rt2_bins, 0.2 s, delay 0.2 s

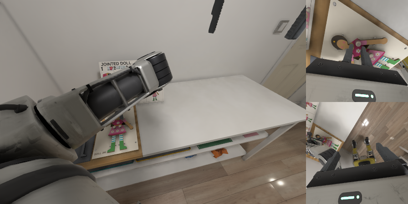R 403 3 1285, 0 0 -100, 0 -100 0, 110. L 398 416 836, 0 0 -100, -56 -83 0, 24. Base. Head 29 41. Camera 114 41 1312, 66 37 -65, 49 -87 0

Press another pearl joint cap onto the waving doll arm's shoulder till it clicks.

0 128 128 128 128 128 128 0 101 163 128 128 128 128 200 128 128 128 128 128
